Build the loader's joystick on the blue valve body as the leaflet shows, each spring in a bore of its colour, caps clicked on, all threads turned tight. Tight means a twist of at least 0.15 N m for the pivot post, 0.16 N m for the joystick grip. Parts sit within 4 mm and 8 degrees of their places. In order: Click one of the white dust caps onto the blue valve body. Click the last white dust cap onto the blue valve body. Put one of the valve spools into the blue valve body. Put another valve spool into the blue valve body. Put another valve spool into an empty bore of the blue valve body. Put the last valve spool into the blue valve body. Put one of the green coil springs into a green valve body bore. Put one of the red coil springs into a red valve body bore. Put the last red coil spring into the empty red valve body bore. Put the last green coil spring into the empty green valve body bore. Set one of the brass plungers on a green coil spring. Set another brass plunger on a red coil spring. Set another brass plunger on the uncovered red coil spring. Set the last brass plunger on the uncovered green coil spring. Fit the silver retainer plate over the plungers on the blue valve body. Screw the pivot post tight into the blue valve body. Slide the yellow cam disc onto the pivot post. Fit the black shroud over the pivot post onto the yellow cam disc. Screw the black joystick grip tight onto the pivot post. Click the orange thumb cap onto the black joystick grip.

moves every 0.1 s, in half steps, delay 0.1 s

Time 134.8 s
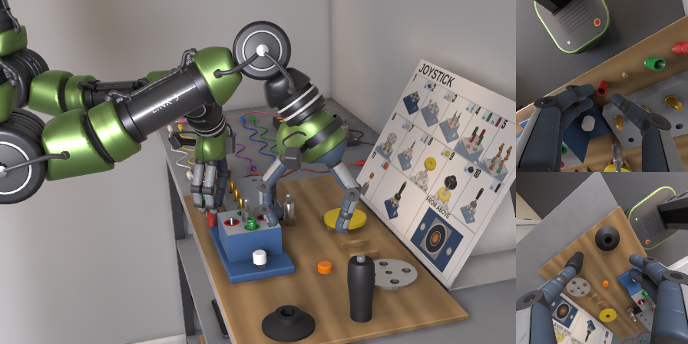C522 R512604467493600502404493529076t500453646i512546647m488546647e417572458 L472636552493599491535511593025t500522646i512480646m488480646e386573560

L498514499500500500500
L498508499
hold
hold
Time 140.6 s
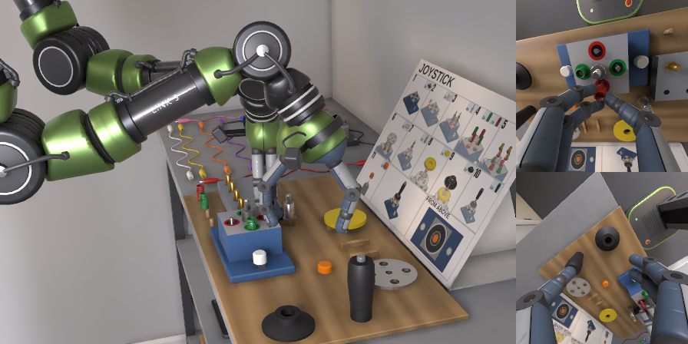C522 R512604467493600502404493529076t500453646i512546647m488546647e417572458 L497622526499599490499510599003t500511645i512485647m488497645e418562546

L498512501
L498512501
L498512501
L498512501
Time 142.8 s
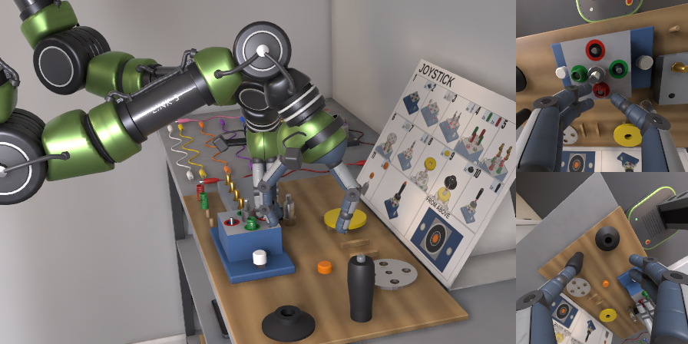C522 R512604467493600502404493529076t500453646i512546647m488546647e417572458 L498625526499599490499510599025t500521645i512478647m488481646e418562546

L515464537499506498500
L508468566499514498500
L490476592501518496500
L465488607501522496500
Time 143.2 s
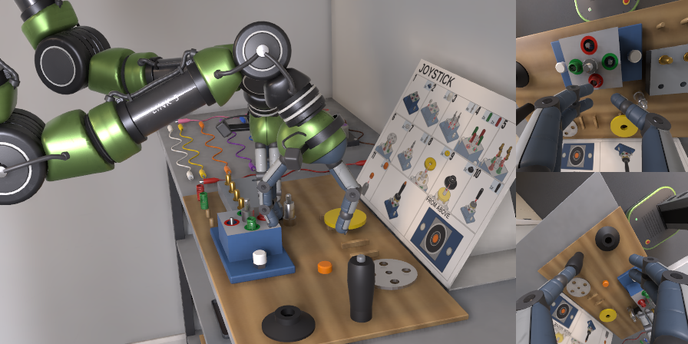C522 R512604467493600502404493529076t500453646i512546647m488546647e417572458 L499619530499599490502510599025t500521645i512480647m488480646e418563548

L444498611501524496500
L431508610501524496500
L424514606501524496500
L419520604501522496500m500499500
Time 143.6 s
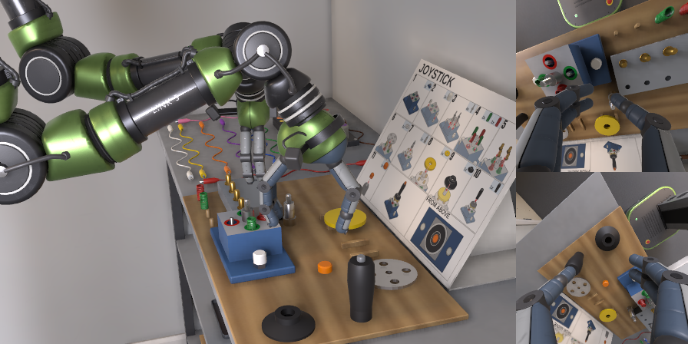C522 R512604467493600502404493529076t500453646i512546647m488546647e417572458 L492618548500599490516510598025t500521645i512480647m488480646e405569556

L418524600501522496500
L415528598501522496500
L414532594501522496500
L413536591501524496500
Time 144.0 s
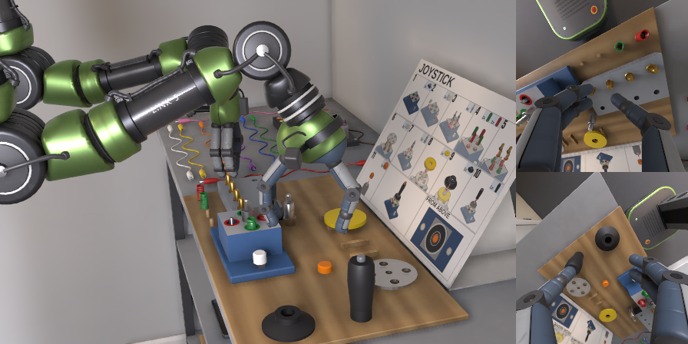C522 R512604467493600502404493529076t500453646i512546647m488546647e417572458 L479622565501599489529510595025t500521645i512480647m488480646e388573562

L417542583501524496500
L428544570501522498500
L444546553499518498500
L465546532499512498500
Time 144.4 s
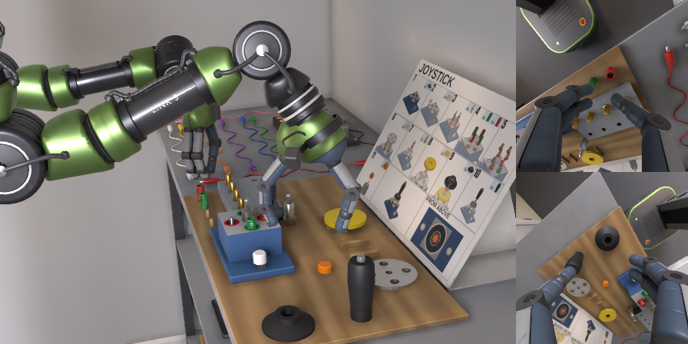C522 R512604467493600502404493529076t500453646i512546647m488546647e417572458 L466629579502599489542509590025t500521645i512480647m488479646e371574562

L483546515
L493538506
L498526501
L498514501
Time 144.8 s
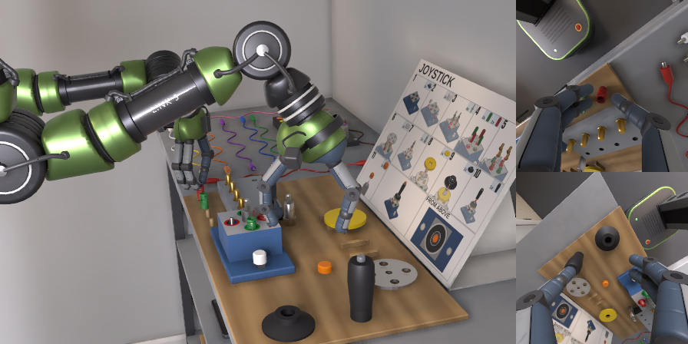C522 R512604467493600502404493529076t500453646i512546647m488546647e417572458 L462637584502599488546509588025t500521645i512480647m488479646e367573561

L499506498
hold
hold
L498500501
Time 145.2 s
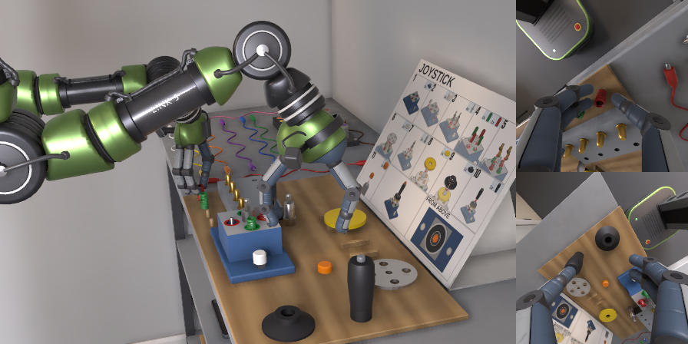C522 R512604467493600502404493529076t500453646i512546647m488546647e417572458 L462639584502599489546509588025t500521645i512480647m488479646e367573561

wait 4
Lt500495500i500506500m500505500
hold
Lt500495500i500506500
Lt500495500i500506500m500505500
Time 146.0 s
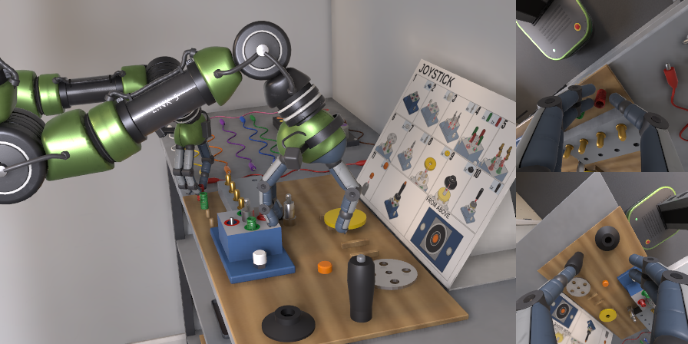C522 R512604467493600502404493529076t500453646i512546647m488546647e417572458 L462639584502599489546509588018t500518645i512484647m488483646e367573561

Lt500495500i500506500m500505500
Lt500495500i500506500m500505500
Lt500495500i500506500m500499500
Lt500499500i500503500m500502500
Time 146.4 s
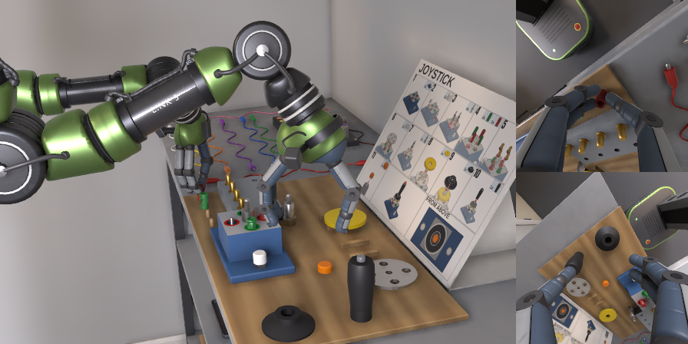C522 R512604467493600502404493529076t500453646i512546647m488546647e417572458 L462639584502599489546509588008t500513646i512490647m488486647e367573561

Lt500497498i500502498m500505498
Lt500495497i500503497m500509497
Lt500494497i500503498
hold
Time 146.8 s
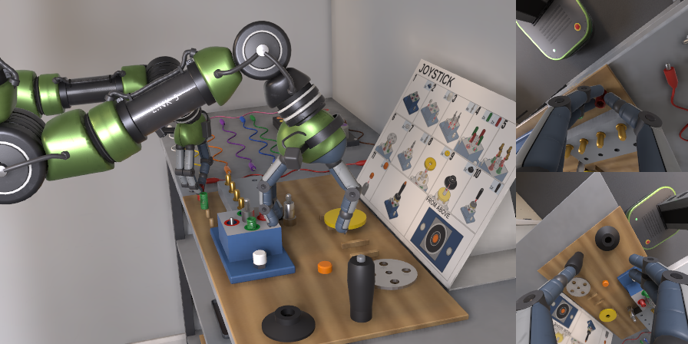C522 R512604467493600502404493529076t500453646i512546647m488546647e417572458 L462639584502599489546509588004t500511645i512495645m488486647e367573561

L498494499
L498486499
L498474499
L498462501
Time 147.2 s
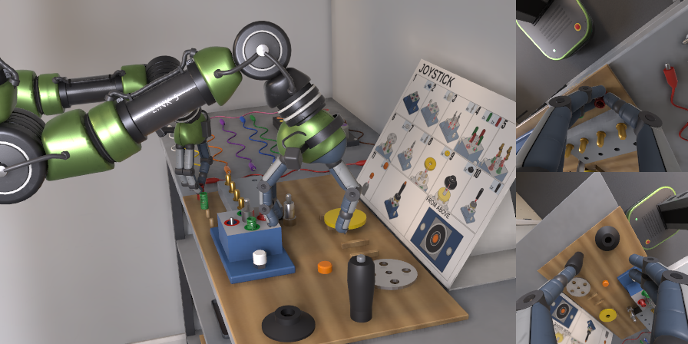C522 R512604467493600502404493529076t500453646i512546647m488546647e417572458 L462638584502599489546509588003t500511645i512496645m488486647e367573561

L502452491
L506444478
L516444452
L525448425
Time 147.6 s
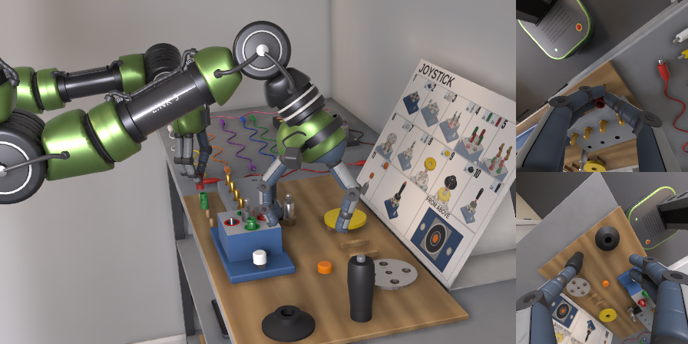C522 R512604467493600502404493529076t500453646i512546647m488546647e417572458 L462631582502599489546509588003t500511645i512496645m488486647e367573561

L531456402
L534466391
L537472386500500500500
L536478384
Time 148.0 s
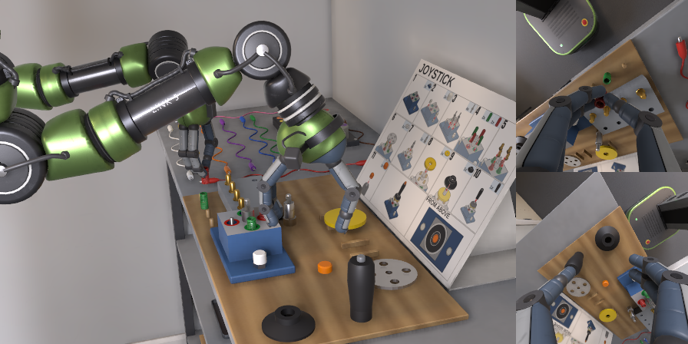C522 R512604467493600502404493529076t500453646i512546647m488546647e417572458 L467623568502599489546509588003t500511645i512496645m488486647e372574563

L538482384
L538486382
L538488384
L537490386
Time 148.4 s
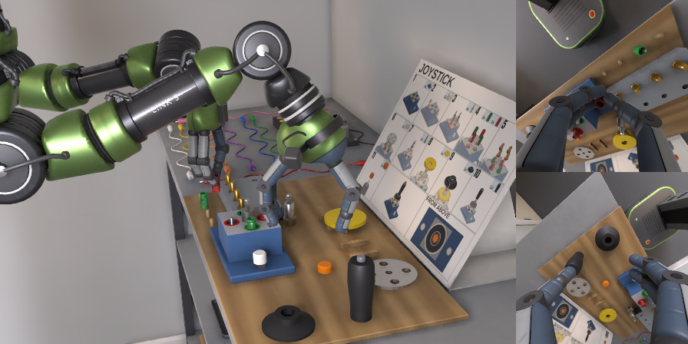C522 R512604467493600502404493529076t500453646i512546647m488546647e417572458 L474620549502599490546508588003t500511645i512496645m488486647e381574561

L533492395
L527494410
L521494432
L514496454
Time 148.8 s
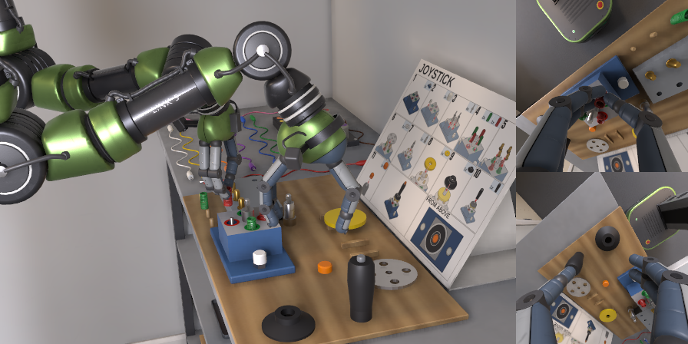C522 R512604467493600502404493529076t500453646i512546647m488546647e417572458 L480619531502599490546508588003t500511645i512496645m488486647e392572556

L507496473
L503498487
L500498494
hold
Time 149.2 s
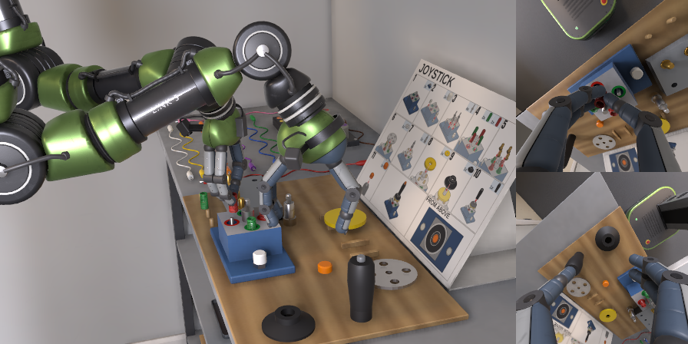C522 R512604467493600502404493529076t500453646i512546647m488546647e417572458 L482619525502599489546509588003t500511645i512496645m488486647e395571553

hold
Lt500496499m500509497
hold
hold
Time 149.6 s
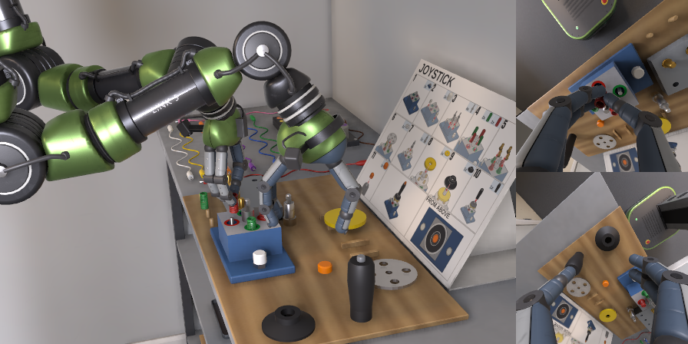C522 R512604467493600502404493529076t500453646i512546647m488546647e417572458 L482619524502599489546509588003t500511645i512496645m488486647e396571553

hold
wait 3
L496500499
L495502495
L492502492
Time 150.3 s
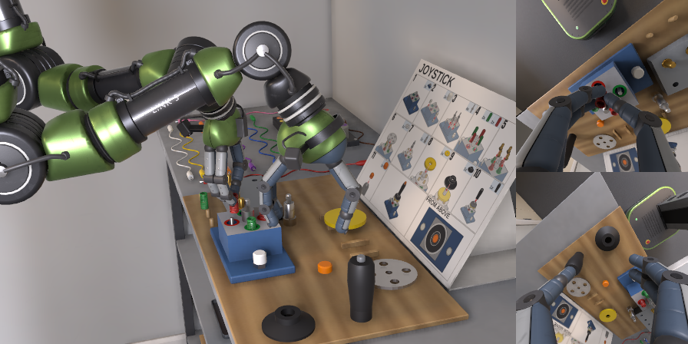C522 R512604467493600502404493529076t500453646i512546647m488546647e417572458 L482619524502599489546509588003t500512645i512496645m488486647e396571553

L492504492501500498500
L492504492
L494504493
L495504495
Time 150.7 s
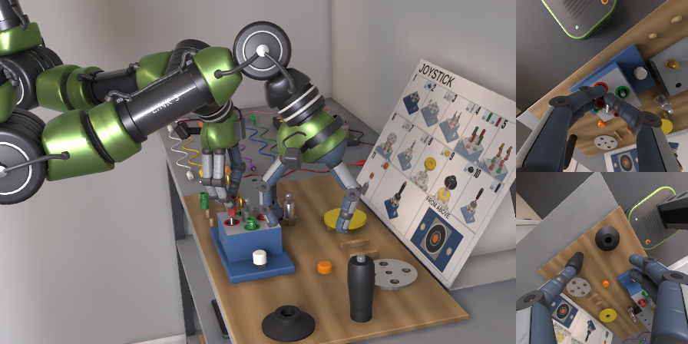C522 R512604467493600502404493529076t500453646i512546647m488546647e417572458 L481620523503599490546508588003t500512645i512496645m488486647e395571553

L495506497
L498510499
L498512501
L498512501
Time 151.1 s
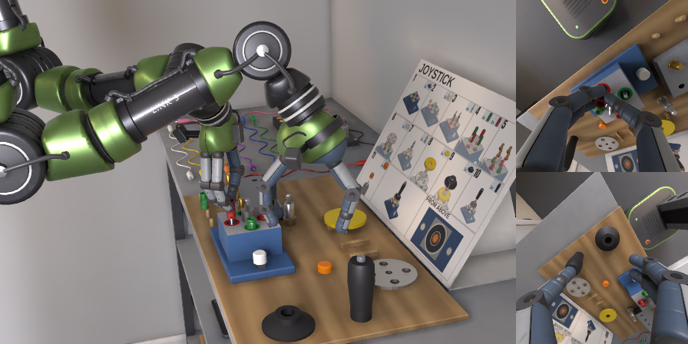C522 R512604467493600502404493529076t500453646i512546647m488546647e417572458 L481621522503599490546508588003t500512645i512496645m488486647e395571553

L498512501
L498512501
L498512501
L499512502
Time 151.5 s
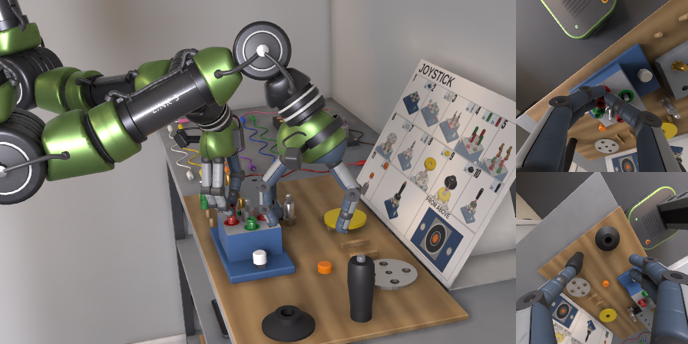C522 R512604467493600502404493529076t500453646i512546647m488546647e417572458 L481623522503599490546508588003t500512645i512496645m488486647e395571553

L497512503
L496510501
L498510501
hold
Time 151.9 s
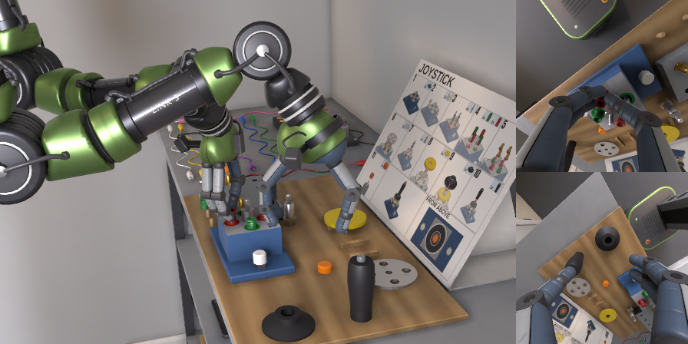C522 R512604467493600502404493529076t500453646i512546647m488546647e417572458 L481625522503599490546508588003t500512645i512496645m488486647e394571553

hold
L498500501
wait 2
Lt500498499m500504498
Lt500501500m500501500
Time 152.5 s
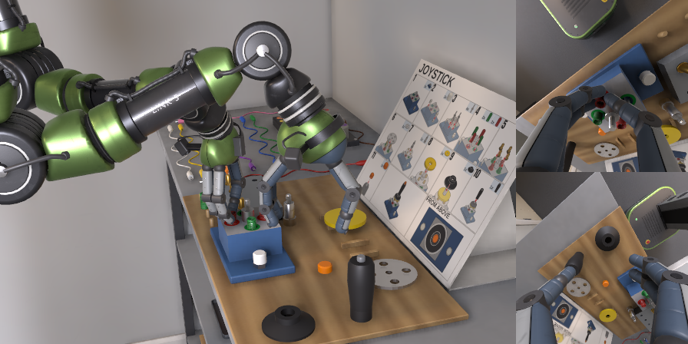C522 R512604467493600502404493529076t500453646i512546647m488546647e417572458 L481626522503599490546508588003t500512645i512496645m488486647e394571553

Lt500502500i500498500m500499500
Lt500502500i500497500m500497500
Lt500503500i500495500m500496500
Lt500507500i500488501m500492500
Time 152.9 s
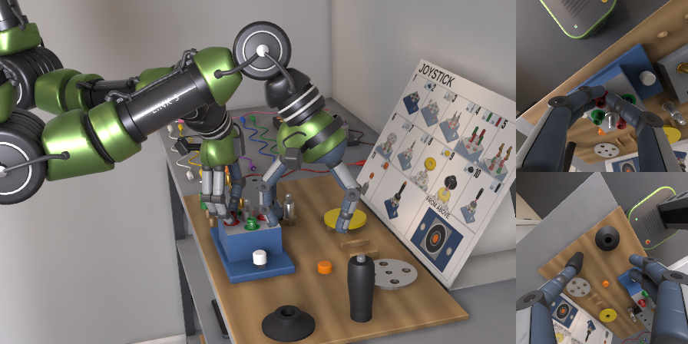C522 R512604467493600502404493529076t500453646i512546647m488546647e417572458 L481626522503599490546508588007t500514646i512495645m488485647e394571553

L498494501t500507500i500488502m500495500
L498490501i500490502m500498500
L498480501i500494501
L497474505
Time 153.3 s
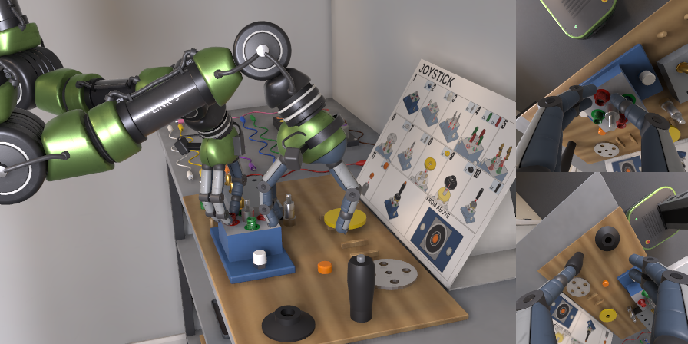C522 R512604467493600502404493529076t500453646i512546647m488546647e417572458 L481626522503599490546508588023t500521646i512483646m488479647e394571553

L491468521500504500500i500498500
L483470544500508500500
L473480576500512500500
L466494601500514500500
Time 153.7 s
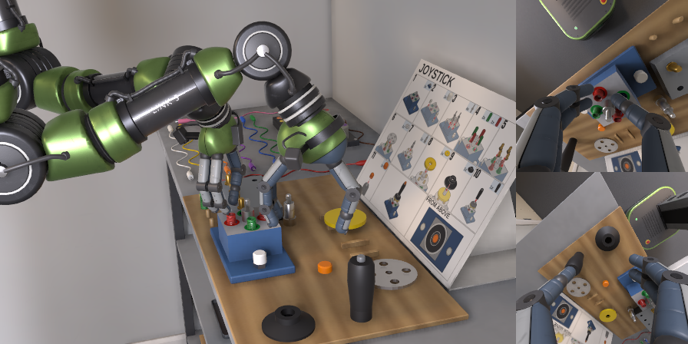C522 R512604467493600502404493529076t500453646i512546647m488546647e417572458 L480621525503599490548508587025t500522646i512480646m488479647e393572554

L460506619500514500500
L458514626500514500500
L459522628500516500500
L459528628501516502500
